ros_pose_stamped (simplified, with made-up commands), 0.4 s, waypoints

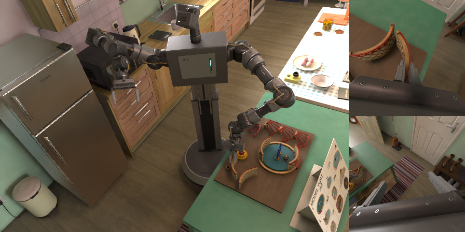R 445 -385 537, 76 14 -64, 35 -91 21, 110. L 541 162 107, 58 -16 -80, -25 -97 0, 11. Base. Camera 1461 110 1437, -69 -17 -70, -9 98 -15
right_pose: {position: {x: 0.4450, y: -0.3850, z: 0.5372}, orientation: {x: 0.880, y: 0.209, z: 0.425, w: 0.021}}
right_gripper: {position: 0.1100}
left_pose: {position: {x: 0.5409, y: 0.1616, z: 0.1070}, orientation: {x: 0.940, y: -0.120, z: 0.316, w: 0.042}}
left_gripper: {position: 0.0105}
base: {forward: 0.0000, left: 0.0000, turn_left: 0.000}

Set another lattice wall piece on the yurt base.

right_pose: {position: {x: 0.4449, y: -0.3856, z: 0.5366}, orientation: {x: 0.880, y: 0.209, z: 0.425, w: 0.021}}
left_pose: {position: {x: 0.5431, y: 0.1758, z: 0.1760}, orientation: {x: 0.941, y: -0.118, z: 0.314, w: 0.037}}
left_gripper: {position: 0.0000}
base: {forward: -0.0001, left: 0.0000, turn_left: 0.001}
